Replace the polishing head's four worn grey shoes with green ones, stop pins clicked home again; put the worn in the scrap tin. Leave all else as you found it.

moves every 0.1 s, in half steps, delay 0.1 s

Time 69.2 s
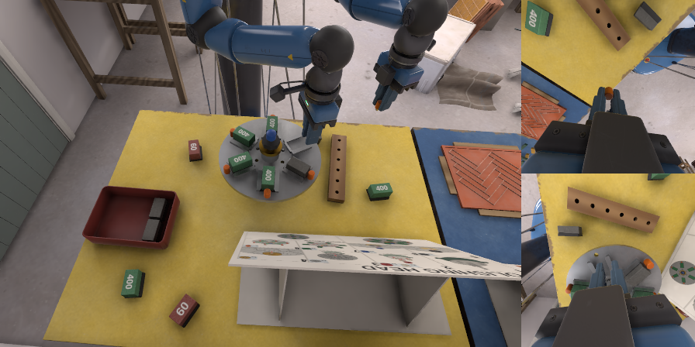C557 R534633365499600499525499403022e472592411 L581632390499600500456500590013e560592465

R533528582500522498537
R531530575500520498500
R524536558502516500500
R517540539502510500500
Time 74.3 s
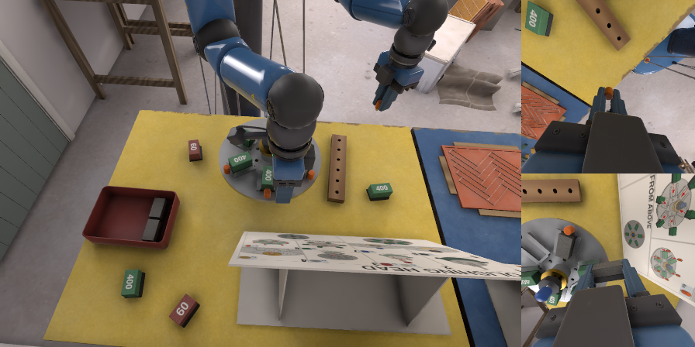C557 R513627323500600500500500400050e480590393 L581632390499600500456500590013e560592465

R405498446
R399500459498504502500
R397506469
R396512479
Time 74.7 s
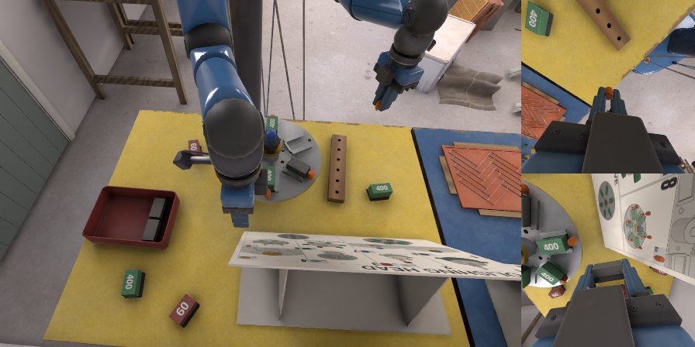C557 R495627312501600500499500400050e476588387 L581632390499600500456500590013e560592465

R395518489500502502500
R395522499500504500500
R396524505
R395524511500502502500
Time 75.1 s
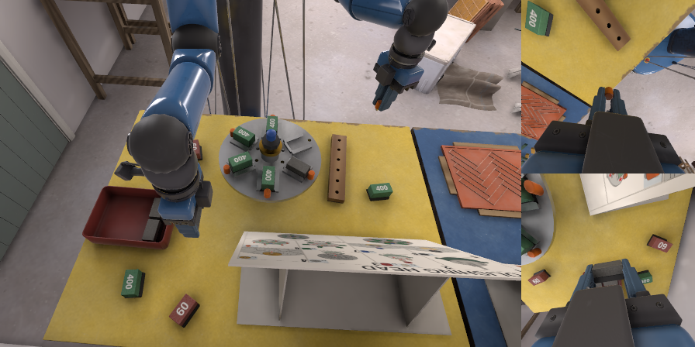C557 R472630308500600500496500400050e470588387 L581632390499600500456500590013e560592465

R396522517
R398522523500502502500
R399524530500504502500
R400524532
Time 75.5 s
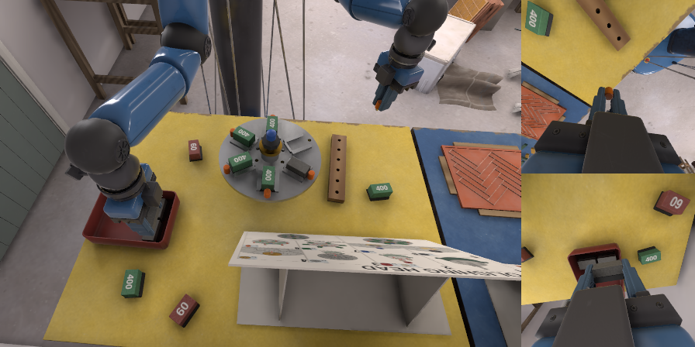C557 R446636311500600500495500400050e464589389 L581632390499600500456500590013e560592465

R404522534500502500500
R416518532
R431514526500502502500
R453510519
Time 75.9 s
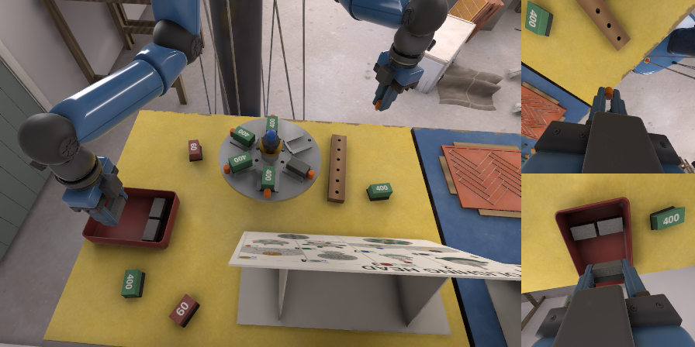C557 R425641319501600500493500400050e459589391 L581632390499600500456500590013e560592465

R474506512
R489502506
hold
hold
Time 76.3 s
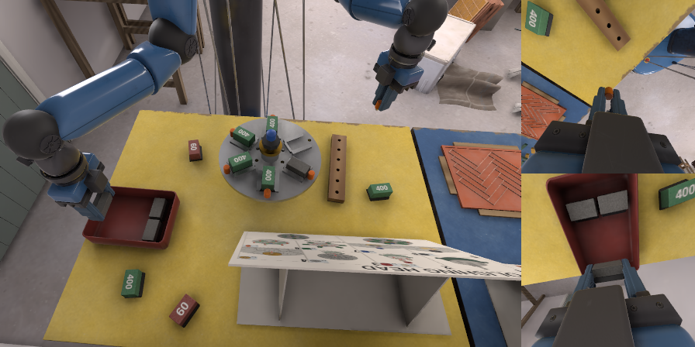C557 R418643322500600499492499400050e457589391 L581632390499600500456500590013e560592465

R500514500
R500532500
R500548498
R500556498
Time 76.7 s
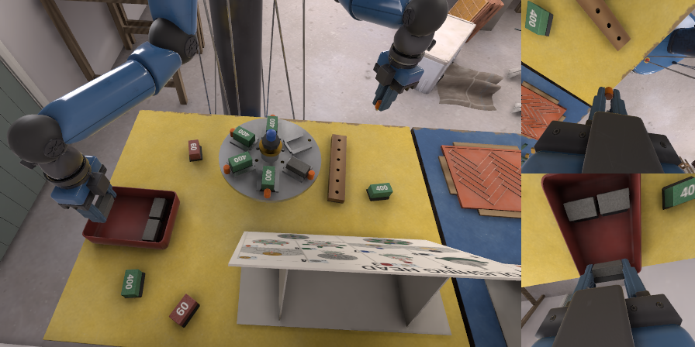C557 R418647322500600500492500400050e457589391 L581632390499600500456500590013e560592465

R500544500
R502528500498500500510
R502512500
hold
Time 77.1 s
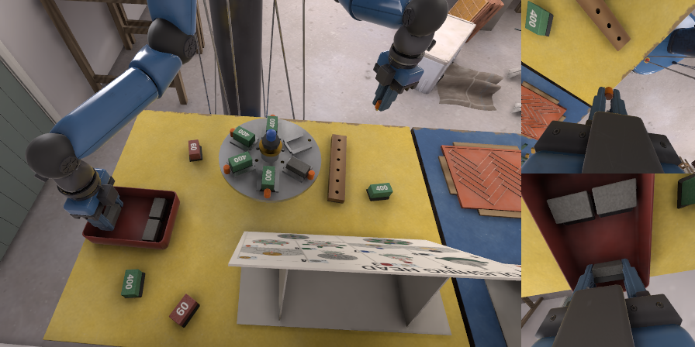C557 R418657321500600499492499400050e457589391 L581632390499600500456500590013e560592465

hold
hold
hold
hold
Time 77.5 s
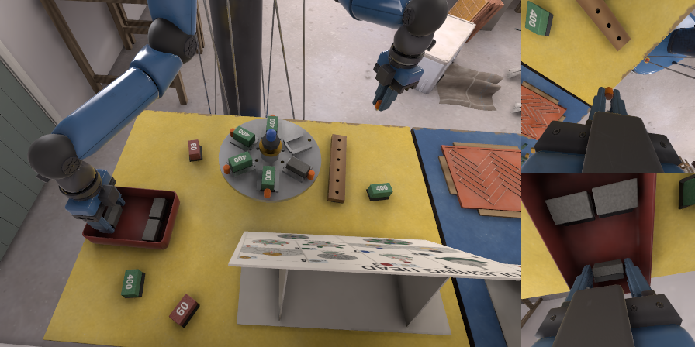C557 R418657321500600499492499400060e457589391 L581632390499600500456500590013e560592465

hold
R500484502
R500466502
R508454501
R522448501
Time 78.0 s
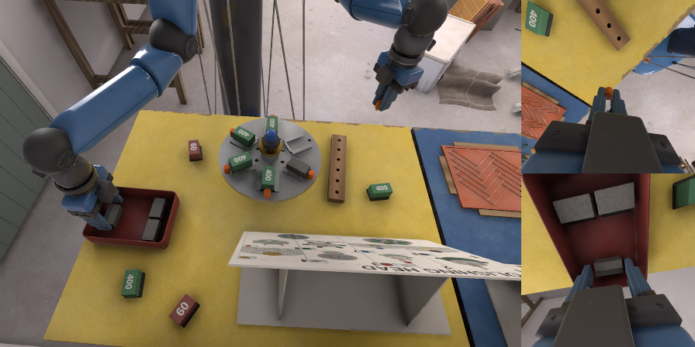C557 R418652322500600499492499400060e458589392 L581632390499600500456500590013e560592465

R550458505502498500500
R579470510502496500482
R597476512
R603478513500496498500
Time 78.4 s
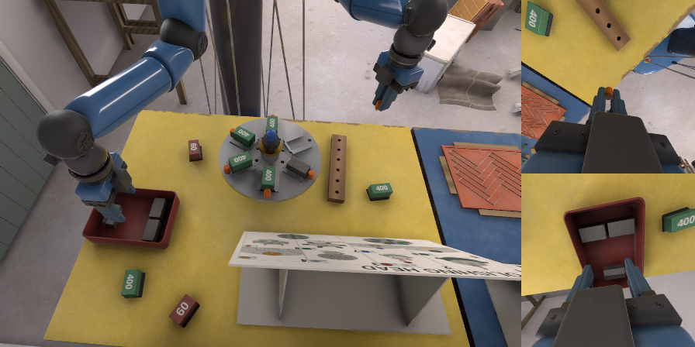C557 R432643323499600499494499400060e462590396 L581632390500600500456500590013e560592465

R605478513500496498500
R603478511500496498500
R603478511500496498500
R605478511500496500500
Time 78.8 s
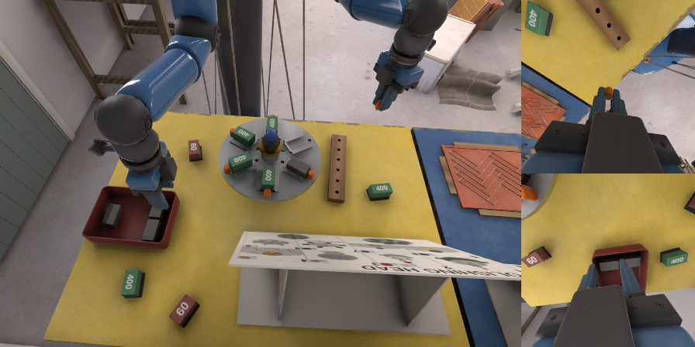C557 R455638326499600499497499400042e468592403 L581632390499600500456500590013e560592465

R605480513
R605478511500496498500
R605478511
R605482511500496498500
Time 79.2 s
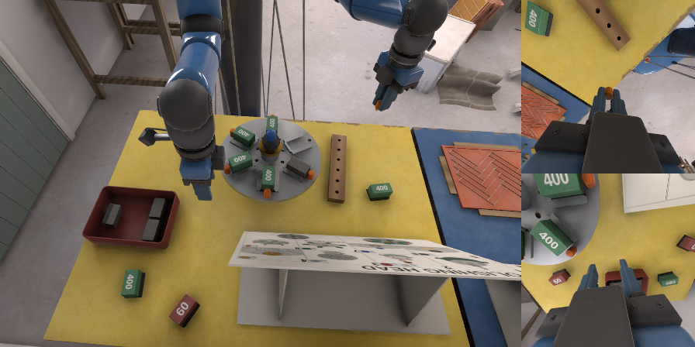C557 R478633329499600499500499400042e470592407 L581632390499600500456500590013e560592465

R605490511500496498500
R607496512500496498500
R607498512500496498500
R609500512500496498500
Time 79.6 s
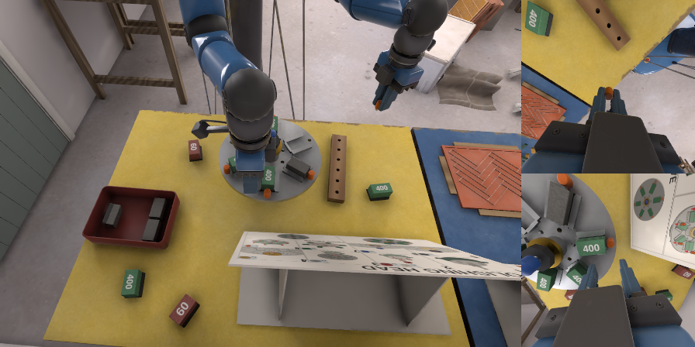C557 R502631332499600499503499400042e473592405 L581632390500600500456500590013e560592465

R610502510500496498500
R607506512502496498500
R607508512500496498500
R608512510500496498500
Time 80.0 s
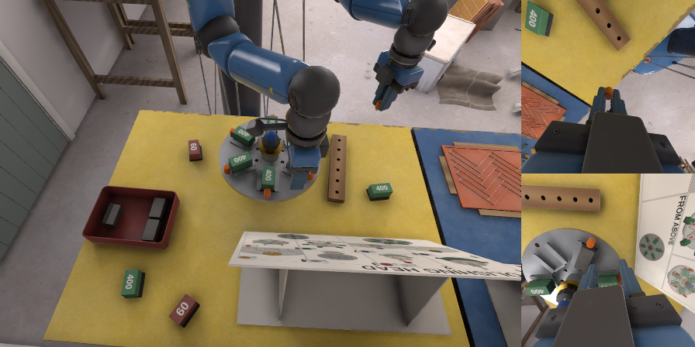C557 R526632334499600500506500400042e480591399 L581632390500600500456500590013e560592465

R606522509500496498500
R603532511500496500500
R602536511500496500500
R602540509500496498500
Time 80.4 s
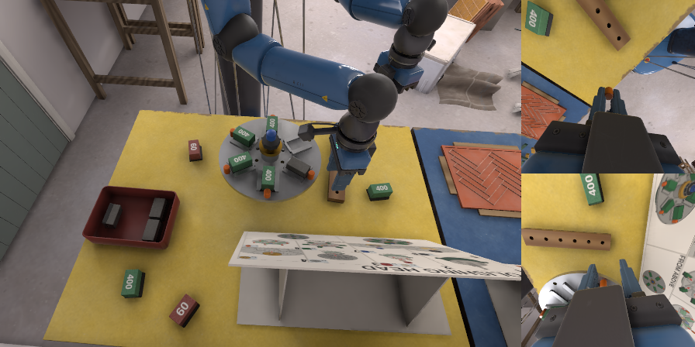C557 R549637337499600500509500400042e490588393 L581632390500600500456500590013e560592465

R602542511500496498500
R598540510498496498500
R586534509
R568528508500498498500
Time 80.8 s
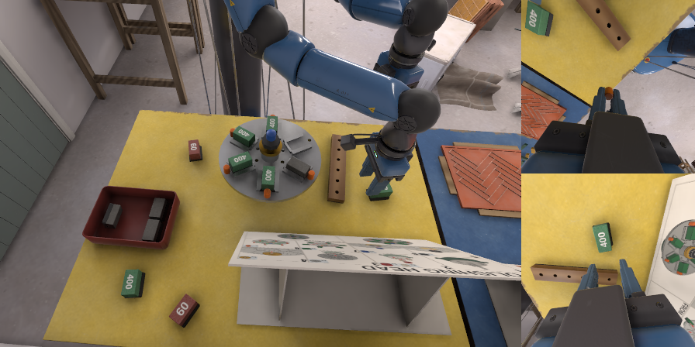C557 R570646340499600499512499401042e505582387 L581632390500600500456500590013e560592465

R546522505
R524514501
R510506501
R502502500
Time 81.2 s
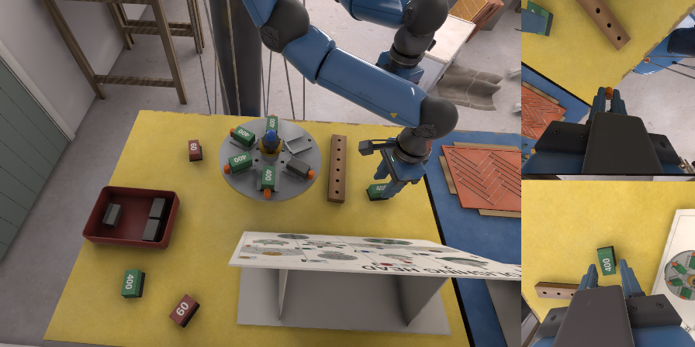C557 R579651341499600500512500401042e514576384 L581632390499600500456500590013e560592465

hold
hold
R500514500
R502530500
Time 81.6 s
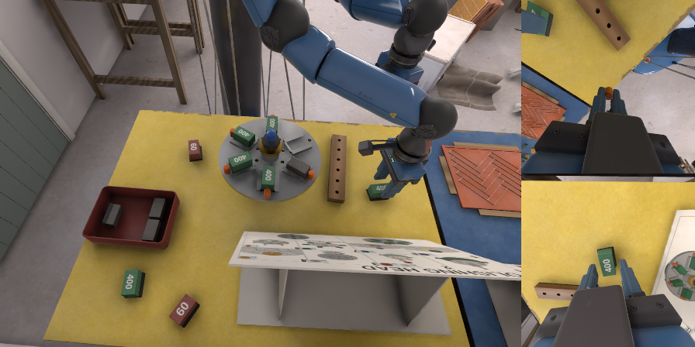C557 R579651341500600500512500401042e514576384 L581632390499600500456500590013e560592465

R502530500
R500524500
R498514502
hold
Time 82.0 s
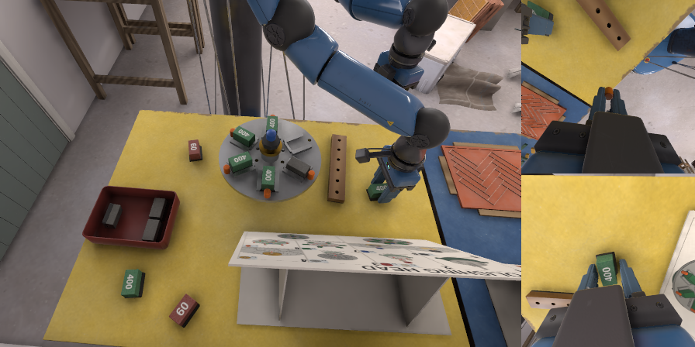C557 R579658341500600500512500401042e516574383 L581632390499600500456500590013e560592465

hold
R500498500500500500460
hold
hold
hold
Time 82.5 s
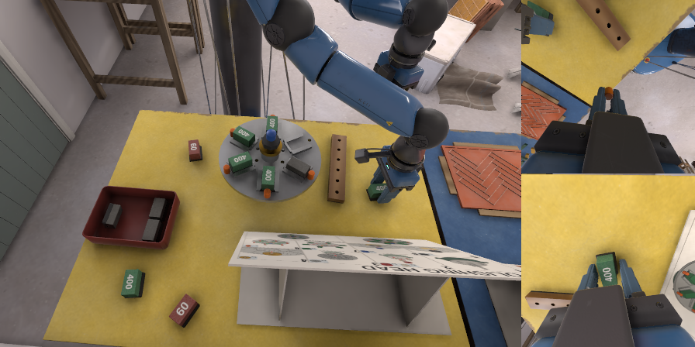C557 R579658341500600500512500401042e516574383 L581632390499600500456500590013e560592465

hold
hold
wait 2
R500484500
R500468500
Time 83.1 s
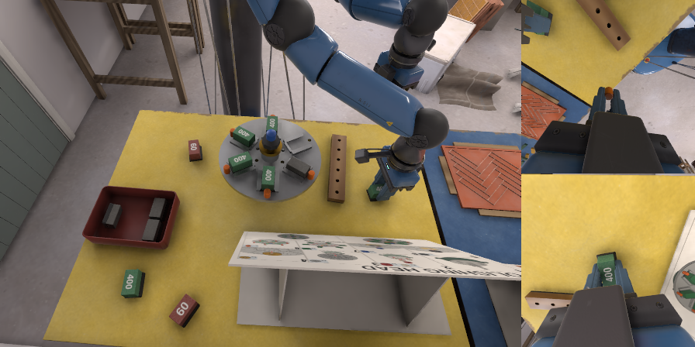C557 R579658341500600500512500401027e516574383 L581632390499600500456500590013e560592465

R495456505500498500500
R486448512500496500500
R466452527500492500500
R445464544500486500500
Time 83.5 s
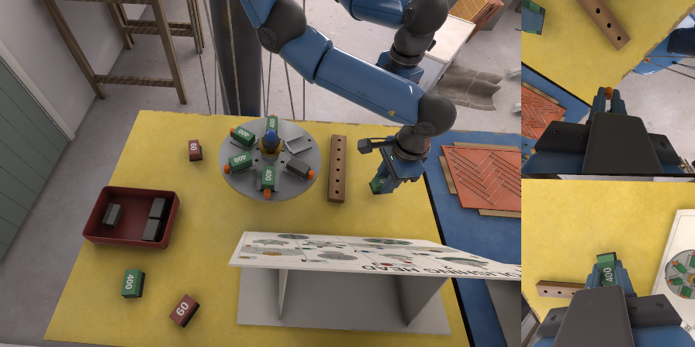C557 R578650341500600499513499401027e512577386 L581632390499600500456500590013e560592465

R431470557500482500500
R424470562500482502500
R422472563502482502500
R424474564502482502500
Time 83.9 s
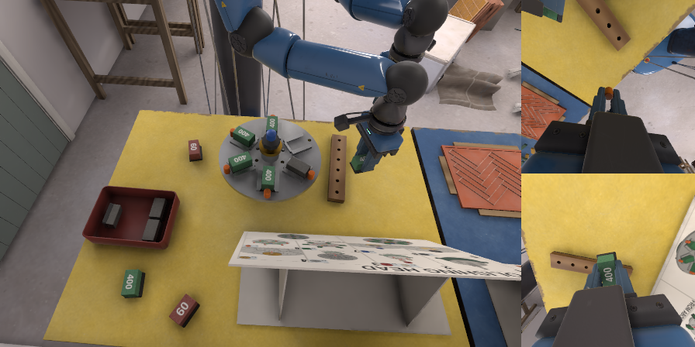C557 R566641351501600499524499403027e496587397 L581632390499600500456500590013e560592465

R427478560502482502500
R429482556502482502500
R440488548500484500500
R456498536500488500500
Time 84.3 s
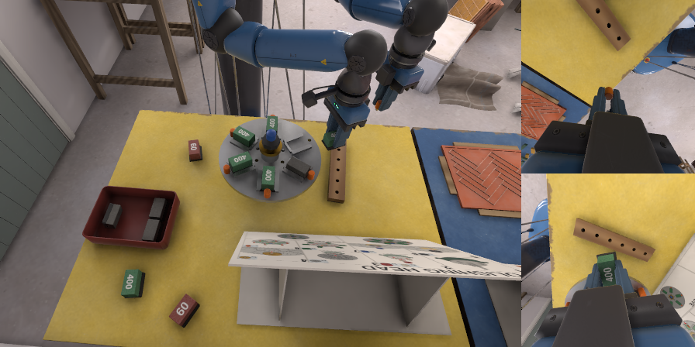C557 R547635366500600499539499408027e480592407 L581632390499600500456500590013e560592465

R475508521
R491512509
R498508502
hold
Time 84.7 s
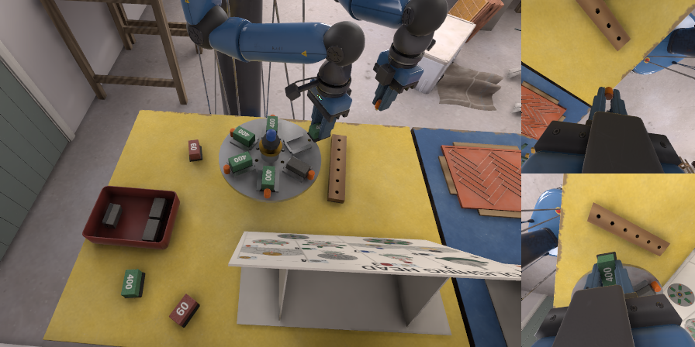C557 R541636371500600499543499410027e473592412 L581631390499600500456500590013e560592465

R500500502500498500500
hold
R498500500500500500500
hold
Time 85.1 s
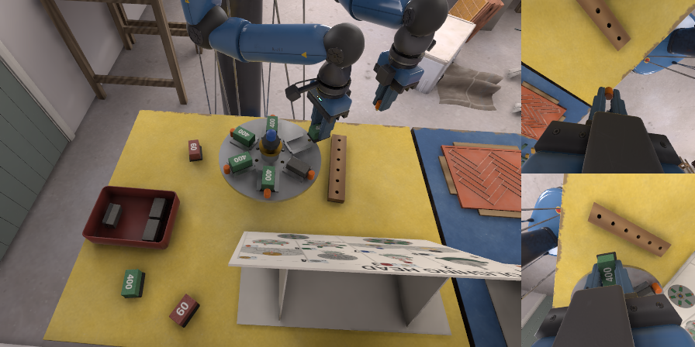C557 R541637372500600499544499410027e473592412 L581632390499600500456500590013e560592465

R496508497
R490516497
R479510491
R468502485
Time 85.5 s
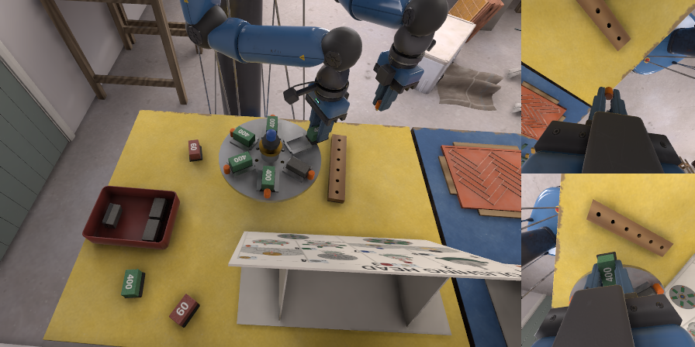C557 R540638371500600500544500410027e472592412 L581632390499600500456500590013e560592465

R455500479
R447500474
R459500478
R473500488
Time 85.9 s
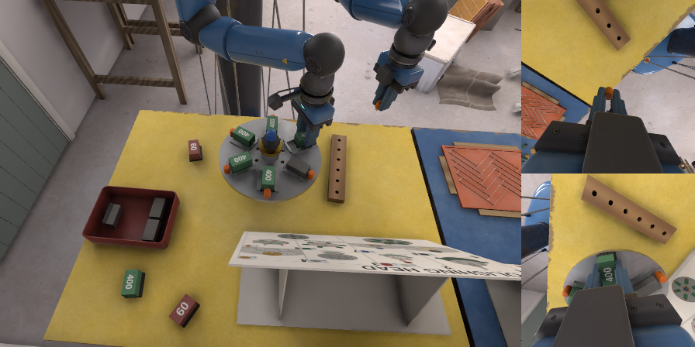C557 R530639367500600500544500410027e468592415 L581632390499600500456500590013e560592465

hold
hold
hold
hold
